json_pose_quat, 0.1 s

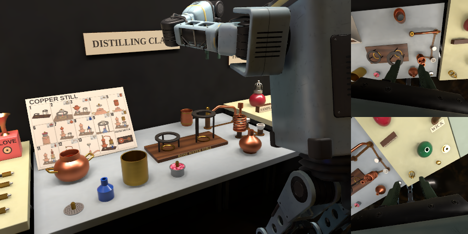R 482 -203 1128, 0 0 -100, 0 -100 0, 50. L 522 231 1133, 1 0 -100, 4 -100 0, 46. Base. Camera -722 576 1257, 94 -12 -31, -13 -99 -4
{"right": {"position": [0.482, -0.203, 1.128], "rotation": [0.000, -1.000, 0.001, 0.002], "gripper": 0.050}, "left": {"position": [0.522, 0.231, 1.133], "rotation": [0.002, -1.000, -0.019, -0.004], "gripper": 0.046}, "base": [0.000, 0.000, 0.000]}

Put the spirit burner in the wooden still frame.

{"right": {"position": [0.483, -0.204, 1.126]}, "left": {"position": [0.495, 0.200, 1.100], "rotation": [-0.001, -0.999, -0.037, -0.001]}}
